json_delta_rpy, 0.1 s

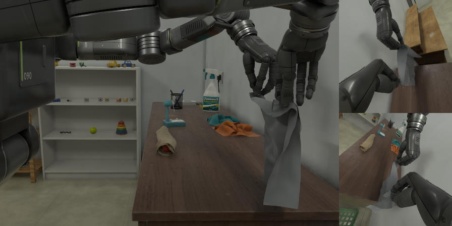R 619 -158 1039, -1 0 -100, 26 97 0, 0, tips 16 39 124, 22 54 126, 4 54 125, -12 48 121, -27 50 109. L 621 -8 1039, 4 3 -100, -52 85 1, 0, tips 9 -42 124, 18 -48 125, 3 -49 126, -12 -47 122, -28 -49 109. Base. Camera 377 -670 1108, 4 98 -18, 100 -4 1

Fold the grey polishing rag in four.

{"right": {"position": {"x": -1.5, "y": -0.1, "z": -6.1}}, "left": {"position": {"x": -1.4, "y": 0.3, "z": -5.9}}}
